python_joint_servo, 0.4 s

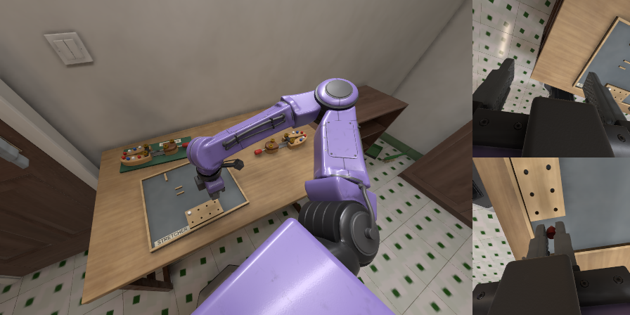R joints 122 53 61 133 -52 -89 21, 365 -157 100, 1 1 -100, 98 -19 0, 13. L joints 142 9 18 57 16 -107 43, 600 240 316, 0 0 -100, 0 -100 0, 94. Torso joints 640. Base. Head -39 49. Camera 111 -49 593, 51 -42 -75, -63 -78 0
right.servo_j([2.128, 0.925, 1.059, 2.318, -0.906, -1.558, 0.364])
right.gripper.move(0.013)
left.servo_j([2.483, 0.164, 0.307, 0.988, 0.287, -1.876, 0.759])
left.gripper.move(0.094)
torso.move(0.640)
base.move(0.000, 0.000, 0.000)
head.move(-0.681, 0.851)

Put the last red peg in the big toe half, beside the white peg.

right.servo_j([2.228, 1.392, 0.933, 2.277, -0.908, -1.823, 0.053])
right.gripper.move(0.000)
left.servo_j([2.483, 0.163, 0.307, 0.986, 0.287, -1.879, 0.760])
